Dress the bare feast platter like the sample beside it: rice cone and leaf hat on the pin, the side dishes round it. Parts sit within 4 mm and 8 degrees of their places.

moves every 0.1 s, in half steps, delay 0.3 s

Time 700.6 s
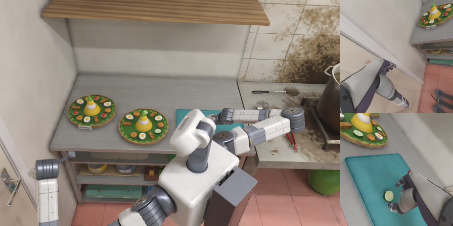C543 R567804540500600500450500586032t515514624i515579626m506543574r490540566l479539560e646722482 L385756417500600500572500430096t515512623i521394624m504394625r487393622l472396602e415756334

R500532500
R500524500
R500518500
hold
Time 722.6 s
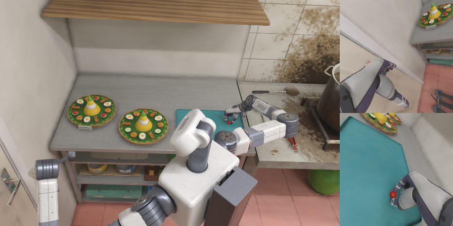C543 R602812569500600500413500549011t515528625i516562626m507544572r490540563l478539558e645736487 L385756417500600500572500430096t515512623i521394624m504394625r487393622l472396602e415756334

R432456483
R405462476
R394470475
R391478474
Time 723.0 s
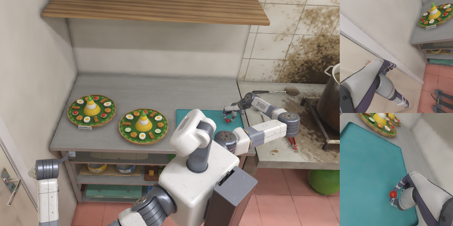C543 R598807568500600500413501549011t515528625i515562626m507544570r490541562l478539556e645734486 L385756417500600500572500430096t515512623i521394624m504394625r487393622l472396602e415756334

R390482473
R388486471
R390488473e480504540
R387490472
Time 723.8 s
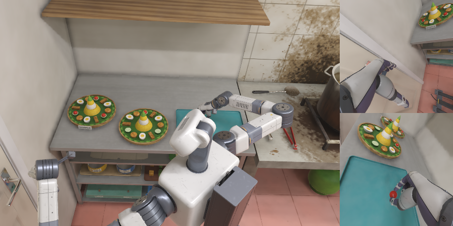C543 R556799558501600500413501549011t515528625i515562626m507544570r490541562l478539556e640729496 L385756417500600500572500430096t515512623i521394624m504394625r487393622l472396602e415756334

R390498473
R387502472
R387502472
R387504472
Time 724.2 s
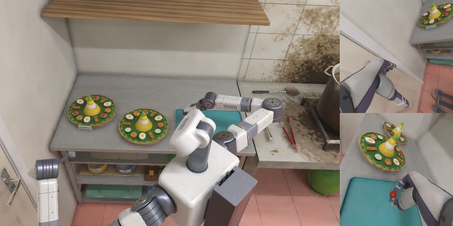C543 R534798552501600500413500549011t515528625i515562626m507544570r490541562l478539556e631732508 L385756417500600500572500430096t515512623i521394624m504394625r487393622l472396602e415756334

R390506473
R394508475
R401510474e409522548
R424508482
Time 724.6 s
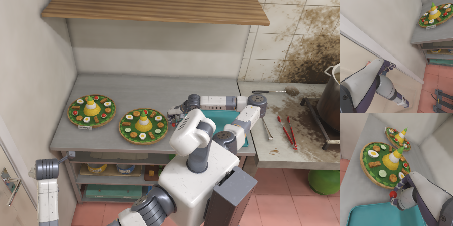C543 R512799547501600500413501549011t515528625i515562626m507544570r490541562l478539556e617738522 L385756417500600500572500430096t515512623i521394624m504394625r487393622l472396602e415756334

R449506488
R475504494
R490502497
hold
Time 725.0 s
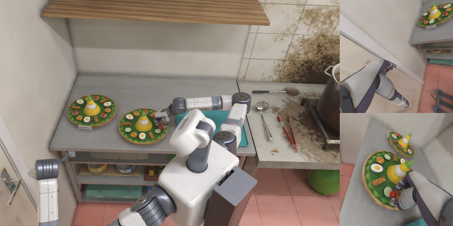C543 R496800542501600500413501549011t515528625i515562626m507544570r490541562l478539556e600743531 L384756417500600500572500430096t515512623i521394624m504394625r487393622l472396602e415756334

hold
hold
R498510501
R496520501
R497526500498498501500
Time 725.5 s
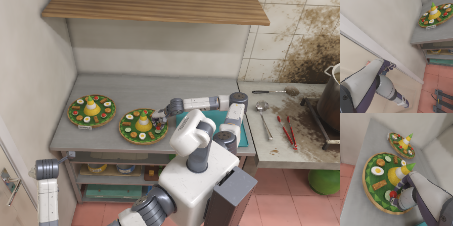C543 R493801542500600500413500549011t515528625i515562626m507544570r490541562l478539556e597744532 L385756417500600500572500430096t515512623i521394624m504394625r487393622l472396602e415756334

R498524501
R501518502500500500500
R500510500
R499506498
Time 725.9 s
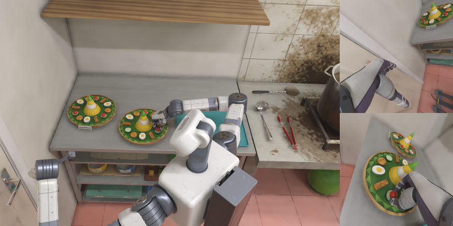C543 R492804542500600499412500548011t515528625i515562626m507544570r490541562l478539556e596745532 L385756417500600500572500430096t515512623i521394624m504394625r487393622l472396602e415756334

hold
hold
hold
Rt500502499i500498499
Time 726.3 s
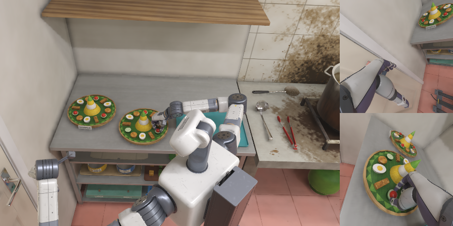C543 R492806542500600500413500549011t515528625i515562626m507544570r490541562l478539556e596746532 L385756417500600500572500430096t515512623i521394624m504394625r487393622l472396602e415756334

Rt500499500i500499500
Rt500498500i500502500
Rt500496500i500505500
Rt500491500i500512500m500500501r500500501l500500501
Rt500493500i500510500m500500502r500500502l500500502
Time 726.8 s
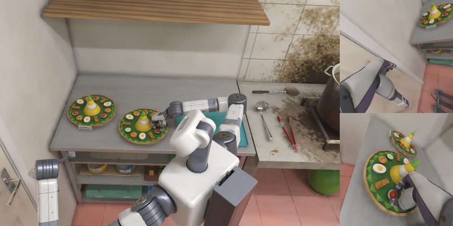C543 R492806542500600500413500549012t515526625i515563626m507544570r490541562l478539556e596746532 L385756417500600500572500430096t515512623i521394624m504394625r487393622l472396602e415756334

Rt500498500i500505500m500499503r500499503
Rm500500503r500500502
R500490500m500500503r500500502l501500502
R502474499r500500501
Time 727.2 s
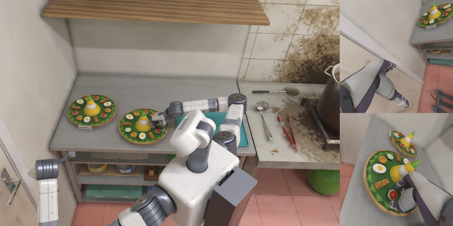C543 R492806542500600500413500549025t515519625i515573626m507544571r490541563l478539557e596746532 L385756417500600500572500430096t515512623i521394624m504394625r487393622l472396602e415756334

R522464496
R557462492500498500500
R592470489
R611480484500498500500
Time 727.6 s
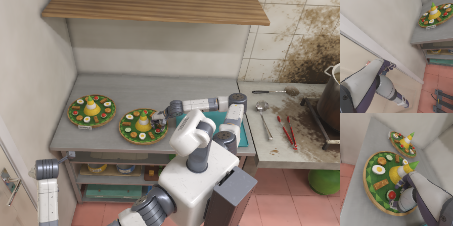C543 R492803542500600500413500549022t515521625i515573626m507544574r491541566l479539559e596745532 L385756417500600500572500430096t515512623i521394624m504394625r487393622l472396602e415756334

R617492482499498498500
R617496482
R616500481500496500500
R617502482
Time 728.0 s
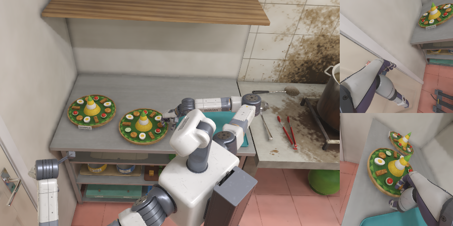C543 R510798539500600500412500548022t515521625i515573626m507544574r491541566l479539560e611740526 L385756417500600500572500430096t515512623i521394624m504394625r487393622l472396602e415756334

R617504482e583458398
R615506484499498498500e574460395
R615506484497496500500e561460392
R617508482e552456389
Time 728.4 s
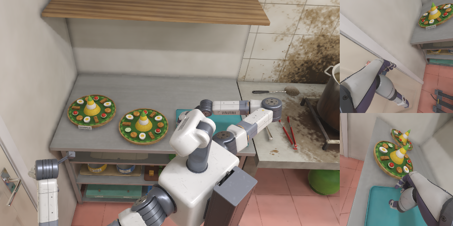C543 R533798536500600500411500546022t515521625i515573626m507544574r491541566l479539560e631732509 L385756417500600500572500430096t515512623i521394624m504394625r487393622l472396602e415756334

R617506482500498500500e538462391
R615508484502498499500e532474393
R615510484500496500500e526490398
R618512484e524510395
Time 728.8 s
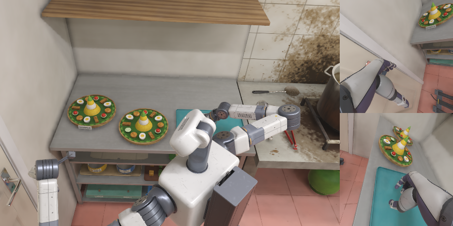C543 R556799533500600499410500544022t515521625i515573626m507544574r491541566l479539560e643724488 L385756417500600500572500430096t515512623i521394624m504394625r487393622l472396602e415756334

R615512484500496500500
R611514482
R594514485499496498500
R567512490499496498500
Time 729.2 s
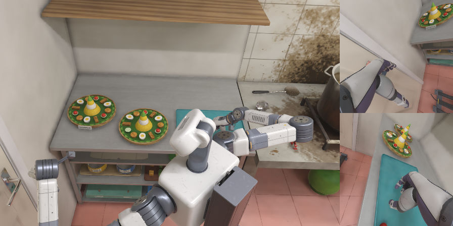C543 R578801530500600500410500543022t515521625i515573626m507544574r491541566l479539560e650721467 L385756417500600500572500430096t515512623i521394624m504394625r487393622l472396602e415756334

R541508494
R520504500
hold
hold
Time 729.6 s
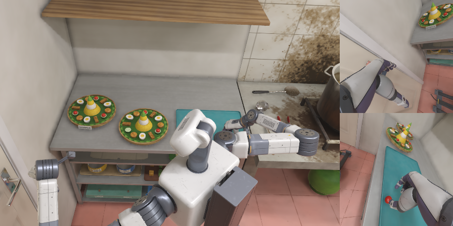C543 R595804527500600500409500541022t515521625i515573626m507544574r491541566l479539560e651726453 L385756417500600500572500430096t515512623i521394624m504394625r487393622l472396602e415756334

R500500500
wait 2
R502518499
R503534500
R503540500
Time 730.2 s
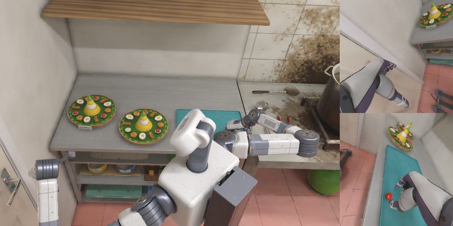C543 R596804527500600499409500541022t515521625i515573626m507544574r491541566l479539560e651727451 L385756417500600500572500430096t515512623i521394624m504394625r487393622l472396602e415756334

R500534500
R500526500
R500518500
hold
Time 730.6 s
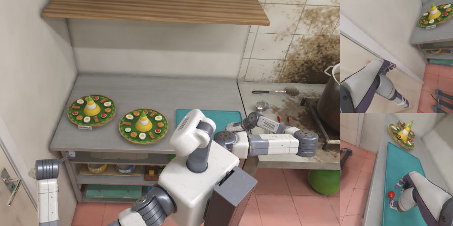C543 R597810527500600499409501541022t515521625i515573626m507544574r491541566l479539560e651729453 L385756417500600500572500430096t515512623i521394624m504394625r487393622l472396602e415756334

hold
hold
R500500500t500506500i500494500
hold
Ri500493500
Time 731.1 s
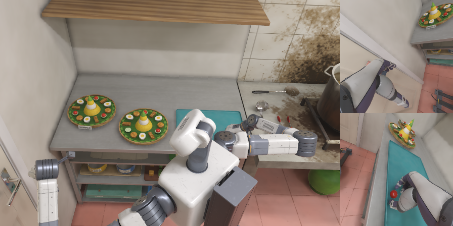C543 R597813527500600500409500541022t515521625i515573626m507544574r491541566l479539560e652730454 L385756417500600500572500430096t515512623i521394624m504394625r487393622l472396602e415756334

Rt500505500i500493500
Rt500505500i500493500
Rt500505500i501492500
Rt500503499i501495498
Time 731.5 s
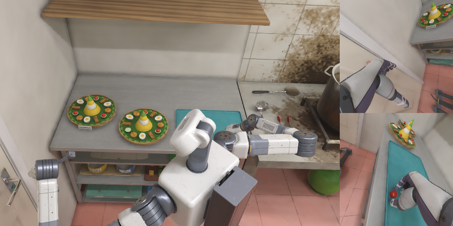C543 R597812527500600500409500541014t515526625i515567626m507544574r491541566l479539560e652730454 L385756417500600500572500430096t515512623i521394624m504394625r487393622l472396602e415756334

Rt500504499i501494498m500500498r499500498l500500498
Rm500500497r499500497
R500498500t500504499i500496499l500500497
R497484500502500499500m500500497r500500498
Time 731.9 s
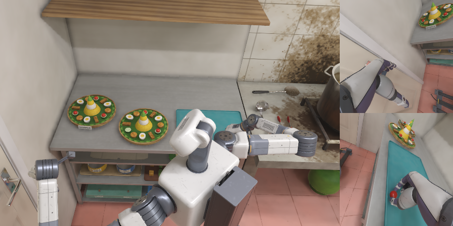C543 R597812527500600499409500541010t515528625i516563626m507544574r491541566l479539560e652730454 L385756417500600500572500430096t515512623i521394624m504394625r487393622l472396602e415756334

R487470500
R456462498
R423462498
R397468500500502500500
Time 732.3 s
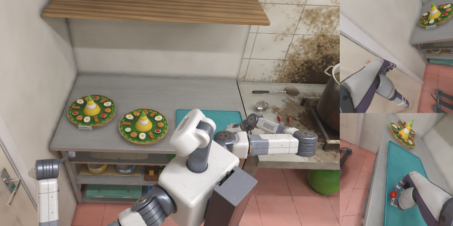C543 R596811527501600500409501541010t515528625i515563626m507544571r490540563l479539557e652729454 L385756417500600500572500430096t515512623i521394624m504394625r487393622l472396602e415756334

R387474500
R382482499e483470590
R382484499500502503500e479488596
R381486502e477508600
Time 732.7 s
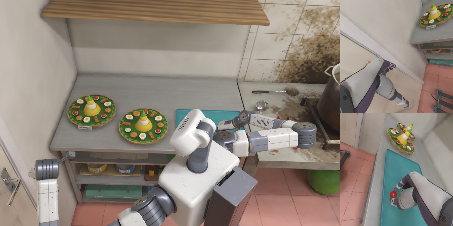C543 R581804527501600500409501542010t515528625i515563626m507544570r490540562l479539556e651723459 L385756417500600500572500430096t515512623i521394624m504394625r487393622l472396602e415756334

R381488502501504502500e472528603
R384492502500504500500
R384490505
R382490506
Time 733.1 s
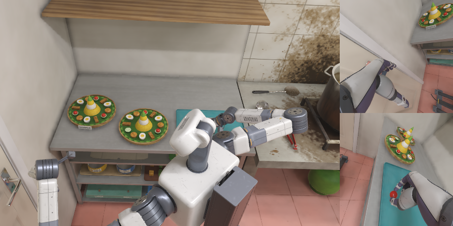C543 R558801527501600500409500542010t515528625i515563626m507544570r490540562l479539556e647719478 L385756417500600500572500430096t515512623i521394624m504394625r487393622l472396602e415756334

R382492506501504502500
R382494506
R382496506
R385496506500502500500
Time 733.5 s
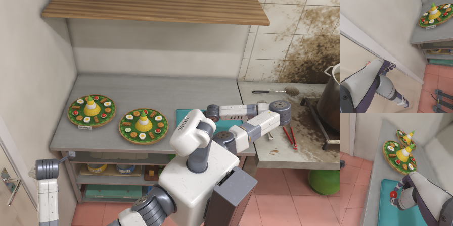C543 R536799527501600500410501543010t515528625i515563626m507544570r490540562l479539556e638728500 L385756417500600500572500430096t515512623i521394624m504394625r487393622l472396602e415756334

R383496508500502500500
R383498508500502500500e385532574
R383498510500502500500e380526563
R383498510e381524552
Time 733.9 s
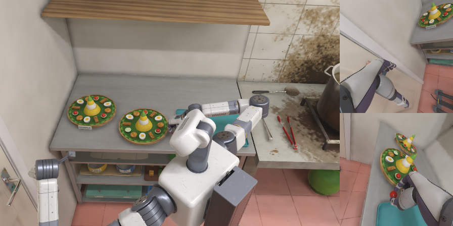C543 R513798528501600500411501545010t515528625i515563626m507544570r490540562l479539556e619737520 L385756417500600500572500430096t515512623i521394624m504394625r487393622l472396602e415756334

R382500513501502502500e383522540
R384502515501502502500e383518530
R383502518e382512523
R386502521500502500500
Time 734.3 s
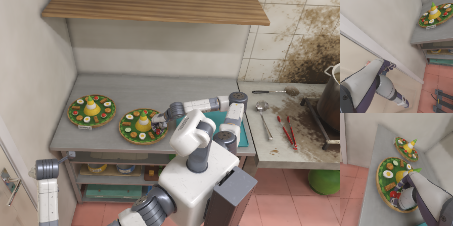C543 R490798530501600500411501546010t515528625i515563626m507544570r490540562l479539556e596743533 L385756417500600500572500430096t515512623i521394624m504394625r487393622l472396602e415756334

R386504525
R392506533501502502500
R403508538501502502500
R432508539501502502500
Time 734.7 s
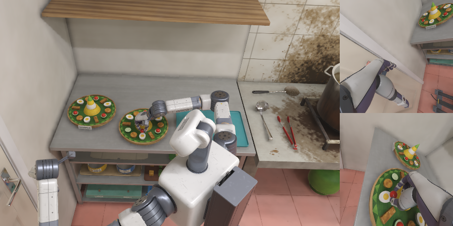C543 R467799534501600500412501547010t515528625i515563626m507544570r490540562l479539556e573746537 L385756417500600500572500430096t515512623i521394624m504394625r487393622l472396602e415756334

R460508533501502502500
R482506523t501504499i500497499r500501499l500501499
hold
hold
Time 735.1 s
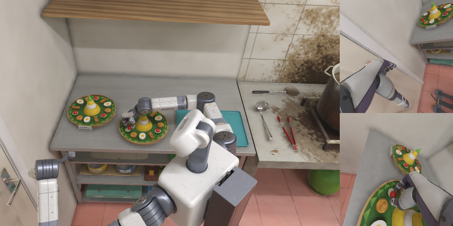C543 R450800540501600500412501548010t515528625i515563626m507544570r490540562l479539556e555748537 L384756417500600500572500430096t515512623i521394624m504394625r487393622l472396602e415756334

hold
hold
hold
hold
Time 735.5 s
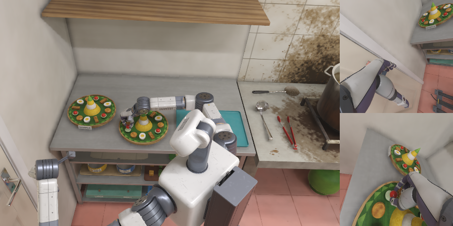C543 R448801542500600500413500549010t515528625i515563626m507544570r490541561l478540556e553749536 L385756417500600500572500430096t515512623i521394624m504394625r487393622l472396602e415756334

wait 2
R498510501
R496520501
R496526501
R498522501e494500499
R500516500e497500500
R500510500
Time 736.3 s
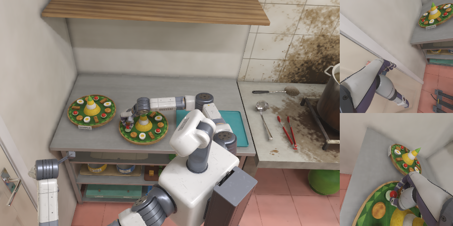C543 R448802542500600500413500549010t516528625i515563626m507544570r490541561l478540556e553750536 L385756417500600500572500430096t515512623i521394624m504394625r487393622l472396602e415756334

hold
hold
R500500500
hold
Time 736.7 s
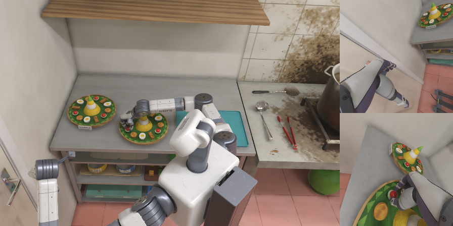C543 R448806542500600500413500549010t516528625i515563626m507544570r490541561l478540556e552750536 L385756417500600500572500430096t515512623i521394624m504394625r487393622l472396602e415756334

hold
Rt500502500i500498500
Rt500501500i500499500
Rt500498500i500502500
Rt500496500i500504500
Rt500491499i500510499m500500501r500500501l500500501
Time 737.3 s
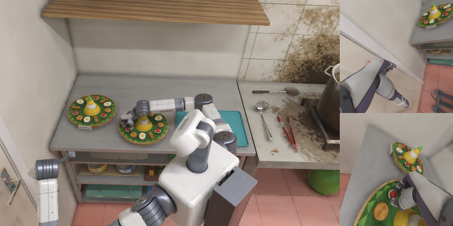C543 R448806542500600500413500549011t515528625i515563626m507544570r490541561l478540556e552751536 L385756417500600500572500430096t515512623i521394624m504394625r487393622l472396602e415756334

Rt500494500m500500502r500500502l500500502
Rt500497500i500505500
Ri500501500m499500503r500500502l500500502
R500492500r500500502
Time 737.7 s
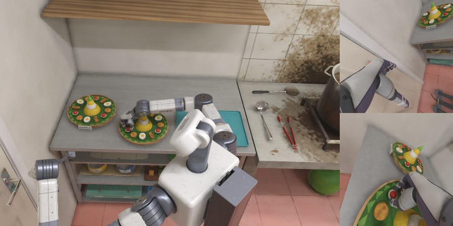C543 R448806542500600500413500549015t515525625i515566626m507544570r490541561l478540556e552751536 L385756417500600500572500430096t515512623i521394624m504394625r487393622l472396602e415756334

R500476500
R504450502m500500501
R515424504499500498500r500499501l501499501
R532408509
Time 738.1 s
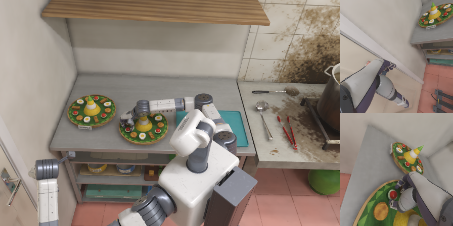C543 R448806542500600500413500549022t515521625i515573625m506544573r490541564l478540558e552751536 L385756417500600500572500430096t515512623i521394624m504394625r487393622l472396602e415756334

R552404513r500499501
R573416518e572458509
R590428523e586462505
R601444524
